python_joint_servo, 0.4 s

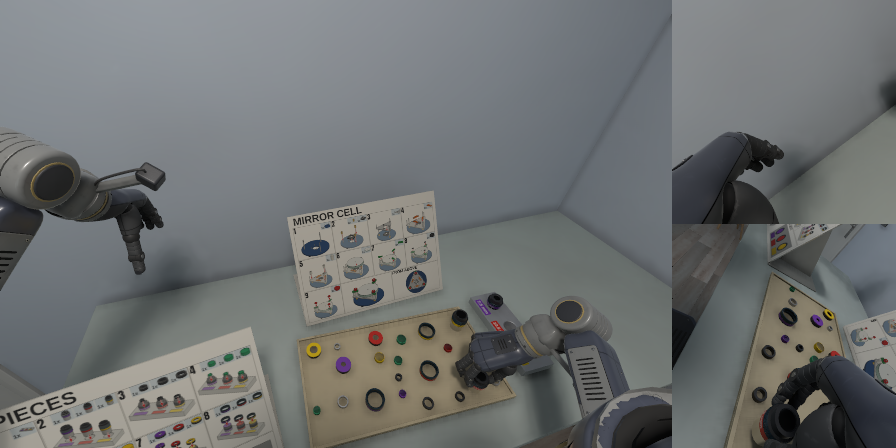R joints 100 34 -70 85 69 -103 -96, 319 -392 56, 0 0 -100, 30 95 0, 29, tips 14 25 124, 25 69 126, 6 69 125, -10 41 59, -21 40 53. L joints 39 77 -52 92 51 -98 34, 568 210 364, 0 0 -100, -100 0 0, 96, tips 15 12 123, 21 -106 124, 4 -106 125, -13 -107 122, -28 -104 102. Torso joints 684. Base. Camera 117 -21 717, 76 -19 -63, -24 -97 0
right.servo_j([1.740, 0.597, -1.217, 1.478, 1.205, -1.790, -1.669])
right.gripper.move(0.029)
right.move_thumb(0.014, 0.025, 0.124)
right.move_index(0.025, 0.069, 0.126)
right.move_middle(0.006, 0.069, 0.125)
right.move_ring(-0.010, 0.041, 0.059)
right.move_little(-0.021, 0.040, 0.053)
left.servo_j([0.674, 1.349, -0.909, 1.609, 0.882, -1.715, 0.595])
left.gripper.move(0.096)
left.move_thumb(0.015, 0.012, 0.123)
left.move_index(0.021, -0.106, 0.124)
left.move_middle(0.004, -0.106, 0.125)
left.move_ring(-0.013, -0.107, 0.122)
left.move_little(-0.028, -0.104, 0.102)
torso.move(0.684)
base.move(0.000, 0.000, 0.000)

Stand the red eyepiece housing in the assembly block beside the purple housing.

right.servo_j([1.670, 0.693, -1.099, 1.509, 1.293, -1.844, -1.523])
right.gripper.move(0.014)
right.move_thumb(0.017, 0.047, 0.118)
right.move_index(0.023, 0.056, 0.122)
right.move_middle(0.006, 0.059, 0.122)
right.move_ring(-0.011, 0.042, 0.056)
right.move_little(-0.021, 0.041, 0.051)
